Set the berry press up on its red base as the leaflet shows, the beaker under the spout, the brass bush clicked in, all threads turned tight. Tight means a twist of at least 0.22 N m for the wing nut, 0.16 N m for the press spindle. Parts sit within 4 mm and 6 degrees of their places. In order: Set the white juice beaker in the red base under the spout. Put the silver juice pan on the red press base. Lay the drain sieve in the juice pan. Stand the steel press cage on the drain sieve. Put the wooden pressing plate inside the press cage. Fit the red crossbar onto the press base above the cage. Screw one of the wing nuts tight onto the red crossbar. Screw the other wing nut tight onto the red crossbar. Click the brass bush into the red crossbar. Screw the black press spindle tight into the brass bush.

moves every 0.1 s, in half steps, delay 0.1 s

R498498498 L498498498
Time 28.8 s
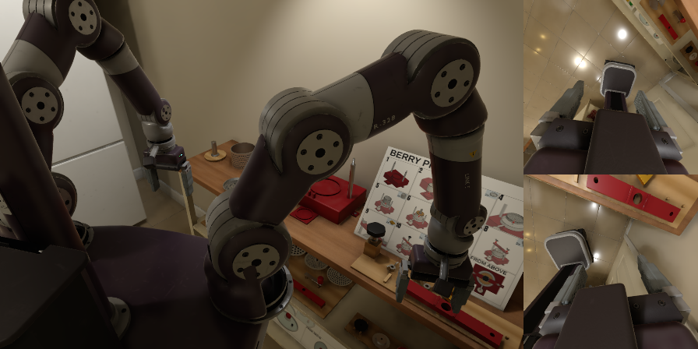C532 R575645356499600500596501474094e545526348 L429625434500600499596500473094e414510398

R498492498 L498494498
R498480498e500482500 L496480498e500482500
R496462500e500464500 L496464498e500464500
R496450498e498452500 L496450500e498454498
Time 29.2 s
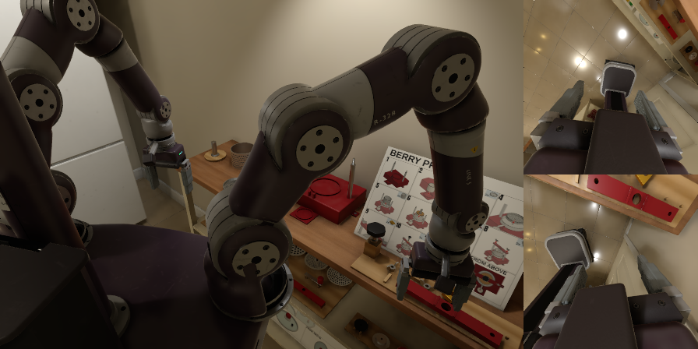C532 R575643355499600500596501474094e544524348 L429623434500600499596500473094e414509397

R496446498e496452498 L498448498e498454494
R498452498e498456500 L498452498e498456496
R498456498e500460500 L498458498e500458500
R498458500e500460500 L496462498e500460502
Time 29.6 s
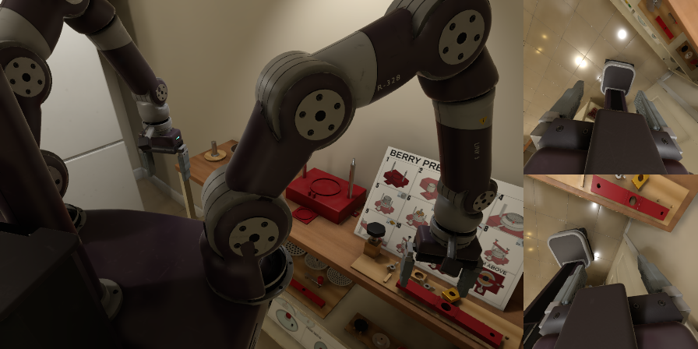C532 R575632355499600500596501474094e544514348 L429612434500600499596500473094e413499396

R498466500e504466502 L496468498e502464506
Re508480502 Le504478508
hold
hold
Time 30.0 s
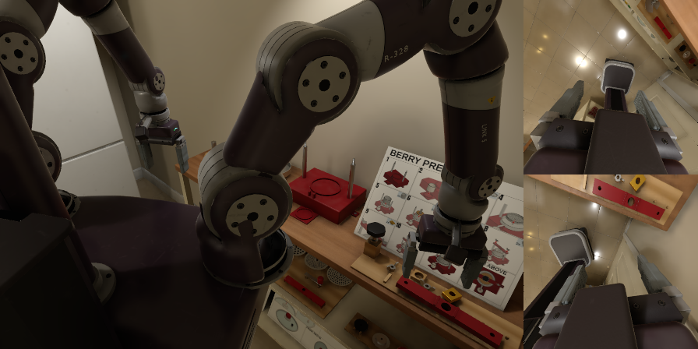C532 R575627356499600500596501474094e545508348 L429607434500600499596500473094e414492398

hold
hold
R496496498
B504502496
L498498500 B512506490
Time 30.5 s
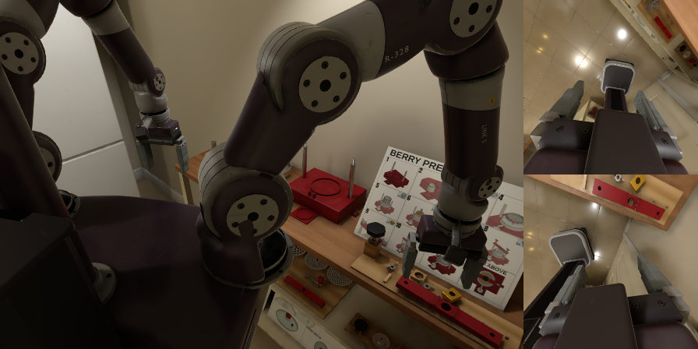C532 R575627356499600500596501474094e545508348 L429607434500600499596500473094e414492398

B521511481
B530515473
L496502508 B539519466
B546523460
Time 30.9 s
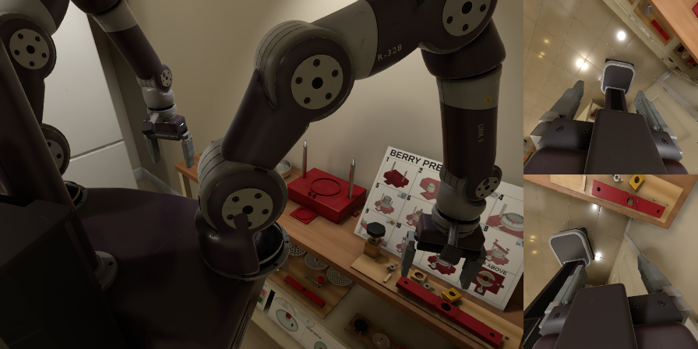C532 R574626356499600500595501469094e543507351 L433607442500600500595500468094e415492408

B552525455
B557527450
B560528447
B562529446
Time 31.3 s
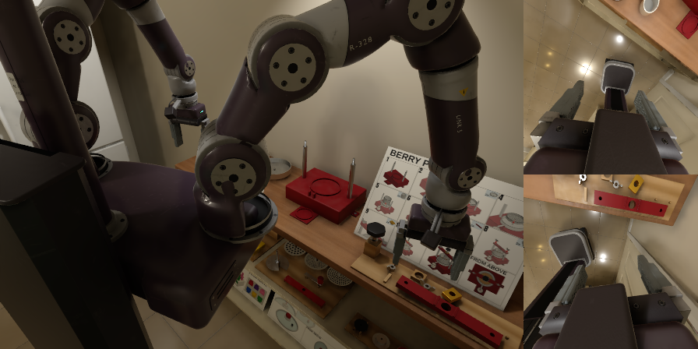C532 R572626363499600500590501457094e542508361 L443607467500600499590500456094e422492434

B563530445
B562529446
B560528448
B555526452
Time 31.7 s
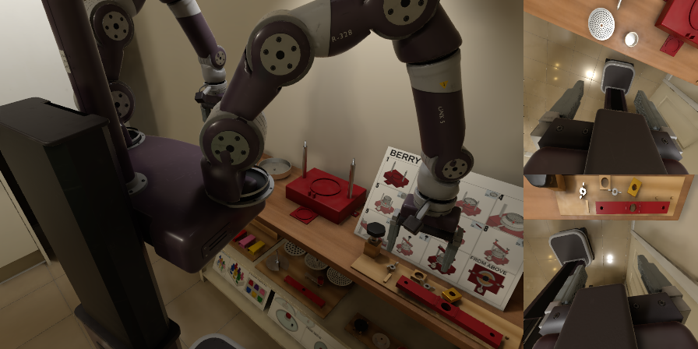C532 R572626370499600500582501443094e541508373 L461607494499600499582500442094e435492464

B550524456
B543521462
B535518469
B526513477
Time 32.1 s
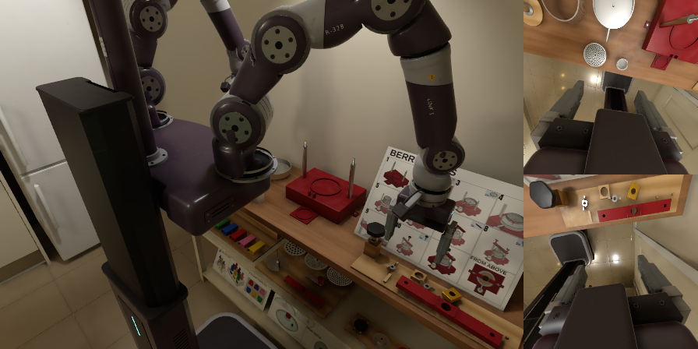C532 R572626377499600500574501432094e542508383 L479607513499600499573500432094e449492487

B517509485
B508504493
hold
hold
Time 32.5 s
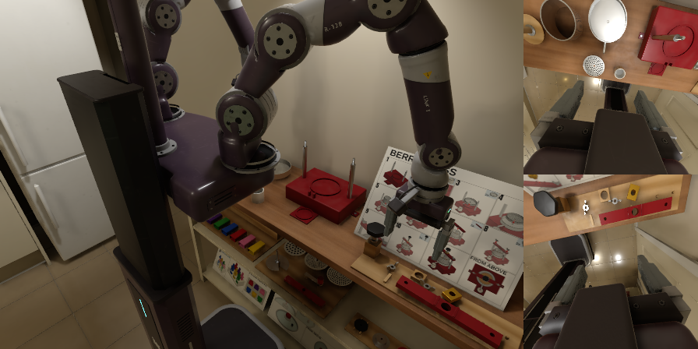C532 R572626379499600500570501429094e542507387 L486607520499600499570500429094e454492495

hold
hold
hold
hold
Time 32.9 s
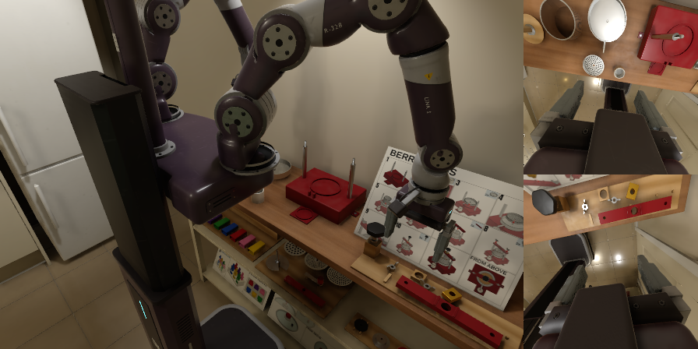C532 R572627378499600500570501429094e543508387 L486607519499600500570500429094e455492495

hold
hold
L496512492
L496530488500502500496
